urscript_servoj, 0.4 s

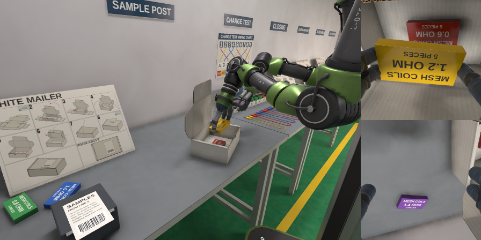R joints 2 -25 128 -25 -91 -78, 364 -243 130, 33 23 -91, 13 95 29, 113, tips 0 -66 145, 12 64 147, -12 65 147. L joints -43 0 104 -33 -109 -63, 411 -13 116, 17 -21 -96, 19 97 -18, 90, tips 0 52 145, 12 -55 147, -12 -55 147. Torso joints 750. Base. Camera 223 740 432, 41 -83 -37, -89 -45 0
servoj([0.0324, -0.4376, 2.2304, -0.4412, -1.5840, -1.3693]) # right
rq_move(26) # right
set_thumb([0.000, -0.066, 0.145]) # right
set_index([0.012, 0.064, 0.147]) # right
set_middle([-0.012, 0.065, 0.147]) # right
servoj([-0.7434, -0.0044, 1.8207, -0.5730, -1.9033, -1.0948]) # left
rq_move(73) # left
set_thumb([0.000, 0.052, 0.145]) # left
set_index([0.012, -0.055, 0.147]) # left
set_middle([-0.012, -0.055, 0.147]) # left
set_torso([0.750])
set_base([0.000, 0.000, 0.0000])

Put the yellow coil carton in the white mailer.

rq_move(25) # right
set_index([0.012, 0.065, 0.147]) # right
servoj([-0.8067, 0.1025, 1.4787, -0.6274, -1.9422, -0.8466]) # left
rq_move(103) # left
set_thumb([0.000, 0.038, 0.146]) # left
set_index([0.012, -0.044, 0.148]) # left
set_middle([-0.012, -0.041, 0.148]) # left
set_base([0.000, 0.000, -0.0002])
